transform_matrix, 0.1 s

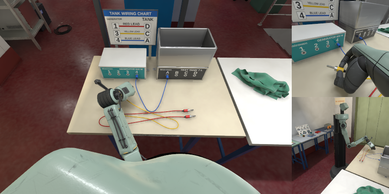R 393 481 63, 8 48 -87, 98 -20 -2, 3, tips 23 38 128, 25 67 131, 8 54 75, -14 52 67. Base. Head 39 55. Camera 86 46 741, 45 37 -81, 63 -78 0
matrix: 0.186 0.980 0.078 0.393 0.853 -0.200 0.483 0.481 0.488 -0.023 -0.872 0.063; gripper: 0.003; thumb: 0.023 0.038 0.128; index: 0.025 0.067 0.131; middle: 0.008 0.054 0.075; ring: -0.014 0.052 0.067
base: 0.000 0.000 0.000
head: 0.682 0.952

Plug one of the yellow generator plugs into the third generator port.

matrix: 0.413 0.888 0.200 0.413 0.772 -0.459 0.439 0.485 0.482 -0.027 -0.876 0.062; gripper: 0.000; thumb: 0.025 0.047 0.125; index: 0.026 0.057 0.126; middle: 0.008 0.054 0.076
